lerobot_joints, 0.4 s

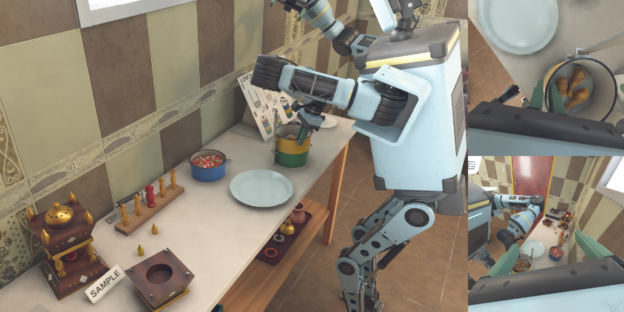R joints 102 23 -31 66 -56 94 -68, 529 -109 546, -21 94 -27, 87 31 40, 110. L joints 120 19 -116 131 -104 82 158, 336 103 130, 22 21 -95, 70 -71 1, 12. Torso joints 466. Base. Camera -143 1324 846, 46 -72 -52, -84 -54 0
{"right_j1.pos": 102.0, "right_j2.pos": 23.4, "right_j3.pos": -30.6, "right_j4.pos": 66.4, "right_j5.pos": -56.3, "right_j6.pos": 94.2, "right_j7.pos": -67.7, "right_grip.pos": 100, "left_j1.pos": 120.3, "left_j2.pos": 18.6, "left_j3.pos": -116.0, "left_j4.pos": 130.7, "left_j5.pos": -104.0, "left_j6.pos": 82.0, "left_j7.pos": 157.9, "left_grip.pos": 11, "t1.pos": 465.8, "forward.pos": 0.0, "left.pos": 0.0, "turn_left.pos": 0.0}

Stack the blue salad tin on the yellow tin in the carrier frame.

{"right_j1.pos": 102.1, "right_j2.pos": 23.4, "right_j3.pos": -30.5, "right_j4.pos": 66.5, "right_j5.pos": -56.3, "right_j6.pos": 94.2, "right_j7.pos": -67.6, "right_grip.pos": 100, "left_j1.pos": 120.8, "left_j2.pos": 18.6, "left_j3.pos": -115.6, "left_j4.pos": 130.9, "left_j5.pos": -103.2, "left_j6.pos": 82.3, "left_j7.pos": 157.7, "left_grip.pos": 22, "t1.pos": 465.8, "forward.pos": -0.1, "left.pos": 0.0, "turn_left.pos": 0.0}
